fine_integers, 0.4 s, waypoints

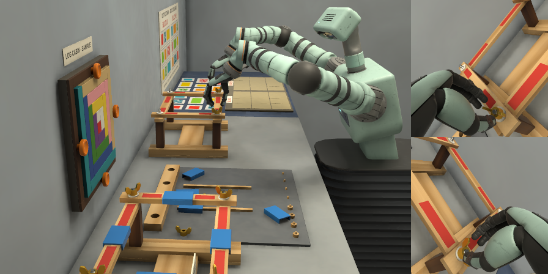R 599 -147 199, 0 -1 -100, 96 27 0, 21, tips 13 23 105, 18 56 105, 4 56 105. L 591 151 198, -1 -1 -100, -100 10 1, 21, tips 13 -22 104, 18 -56 106, 4 -56 105. Base. Camera 513 1709 625, 7 -94 -33, -100 -8 0
59888,-14702,19890,18980,24939,-133,2074,1259,2267,10454,1787,5608,10538,362,5594,10521,59135,15092,19779,21007,-23171,4,2122,1266,-2229,10437,1820,-5595,10563,379,-5628,10499,0,0,0

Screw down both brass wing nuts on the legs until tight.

59707,-14897,19776,8582,30100,-15,2068,1311,2306,10377,1786,5690,10536,382,5535,10504,59039,14893,19796,28755,-12442,-28,2123,1288,-2266,10436,1824,-5601,10562,381,-5617,10581,-8,15,-2
